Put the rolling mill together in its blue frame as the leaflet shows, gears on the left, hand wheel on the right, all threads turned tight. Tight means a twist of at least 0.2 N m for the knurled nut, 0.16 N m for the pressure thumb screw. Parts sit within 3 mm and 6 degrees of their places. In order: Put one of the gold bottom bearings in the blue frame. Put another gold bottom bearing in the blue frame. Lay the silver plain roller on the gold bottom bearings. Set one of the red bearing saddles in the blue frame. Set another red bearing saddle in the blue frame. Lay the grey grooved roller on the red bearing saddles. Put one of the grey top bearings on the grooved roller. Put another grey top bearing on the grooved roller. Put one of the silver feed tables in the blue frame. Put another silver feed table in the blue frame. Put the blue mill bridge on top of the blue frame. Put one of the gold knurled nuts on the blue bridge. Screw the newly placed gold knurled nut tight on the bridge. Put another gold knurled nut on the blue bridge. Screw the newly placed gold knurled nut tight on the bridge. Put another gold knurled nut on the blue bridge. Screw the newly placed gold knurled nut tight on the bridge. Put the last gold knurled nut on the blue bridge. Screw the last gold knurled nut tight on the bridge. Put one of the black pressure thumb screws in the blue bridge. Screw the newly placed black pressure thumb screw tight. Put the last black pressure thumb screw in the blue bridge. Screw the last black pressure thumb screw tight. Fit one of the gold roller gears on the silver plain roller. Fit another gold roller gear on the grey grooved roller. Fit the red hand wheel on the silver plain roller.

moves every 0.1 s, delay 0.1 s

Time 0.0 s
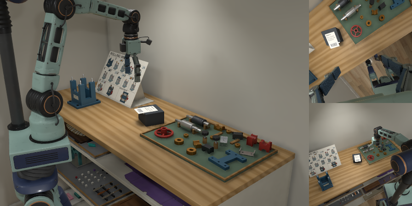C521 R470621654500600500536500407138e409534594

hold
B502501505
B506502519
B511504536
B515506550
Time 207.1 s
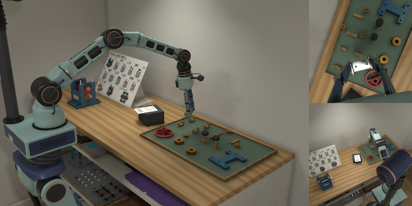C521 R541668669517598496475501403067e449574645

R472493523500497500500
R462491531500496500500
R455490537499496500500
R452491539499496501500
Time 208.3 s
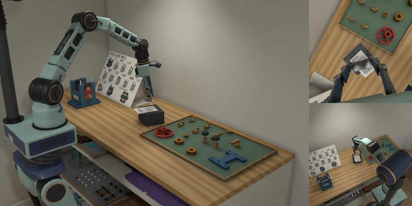C521 R487665713517598499491500400067e417558660

R456521537500496501500
R460526534500497501500
R469533525500497500500
R480537515
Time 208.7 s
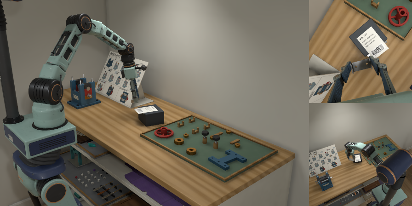C521 R466676731517599499498499400067e408565671

R490539507
R496536503
R499527501
R500517500
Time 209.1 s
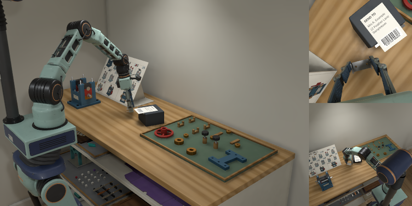C521 R462693734517598499499500400067e409573677

R500506500
hold
hold
R500500500
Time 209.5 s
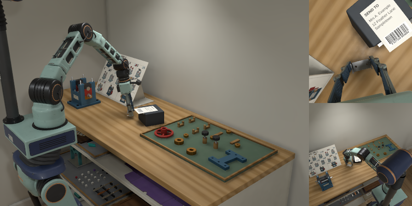C521 R462695734517598500499500400067e409574677

R500502500
R500504500
R500505500
R500505499
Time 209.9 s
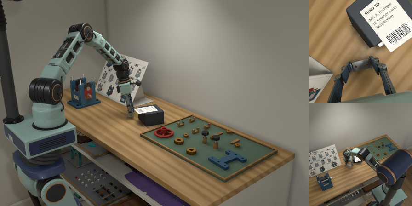C521 R462697734517598500499500400067e410575678

R500505499
R500505500
R500500500500500500512
hold
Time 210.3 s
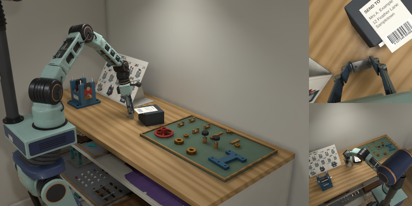C521 R462698734517598500499500400067e410575678

hold
hold
hold
hold
R491498500500500503500
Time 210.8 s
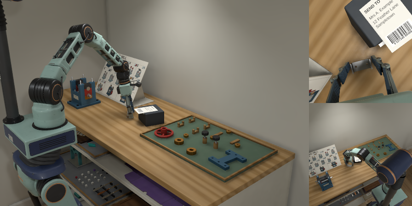C521 R462698734517598500499500400079e410575678

R482497500500500507500
R481498500500500507500
R484500500500500506500
R490500500
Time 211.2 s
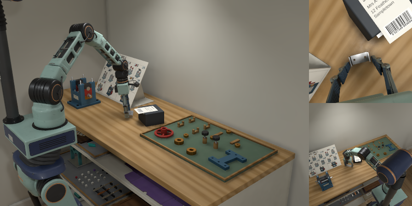C521 R455697734508600500499500400079e411573676

R497500500
R500500500500500501500
hold
hold
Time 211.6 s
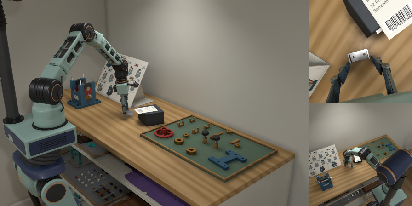C521 R454697734507600500499500400080e411573676

hold
R500503500
R501505500500501500477
hold
hold
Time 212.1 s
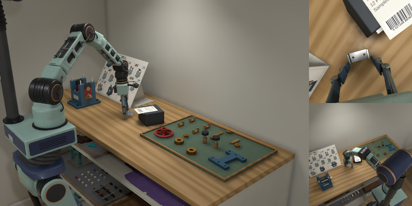C521 R454699734507600500498500400072e412574677

R500501499
hold
hold
R500493500
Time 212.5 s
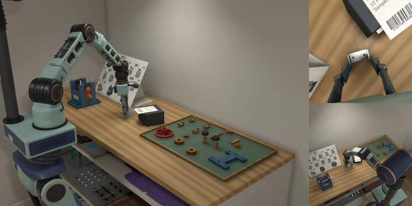C521 R454698734507600500498500400067e412574677

R498483501
R492467505500498500500
R483457509500495500500
R471456515500493500500
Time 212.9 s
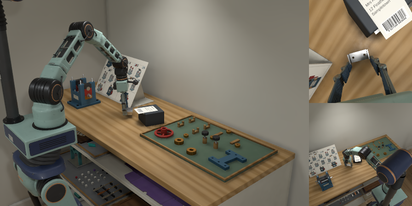C521 R452689735507600500500500400067e408567673

R461460520499491500500
R457463522499490500500
R457464522500489500500
R455464523500489500500
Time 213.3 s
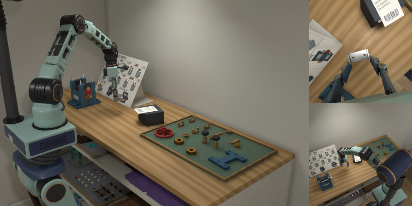C521 R435671743507600501514500401067e399561671

R454466523500489500500
R453470524500489501500
R452472524500488501500
R451475525500488500500
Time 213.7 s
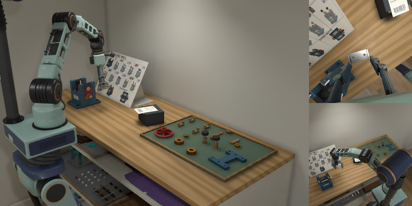C521 R417658752506600502529500404067e393560671

R449478526500487500500
R448482526500487500500
R448486526500487500500
R448490526501488500500
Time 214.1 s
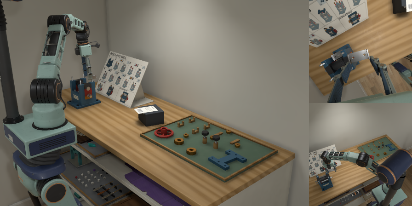C521 R392647765506600503549499413067e382567677

R450496525501488500500
R462509519501491500500
R475521512500494501500
R488523507501497501500
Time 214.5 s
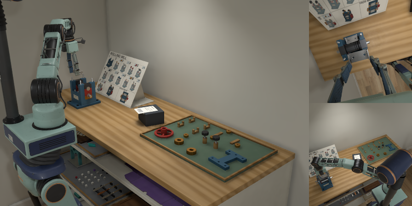C521 R372648774506600504562499422067e375579685

R497518503501499500500
R500510500
R500505500
R500502500
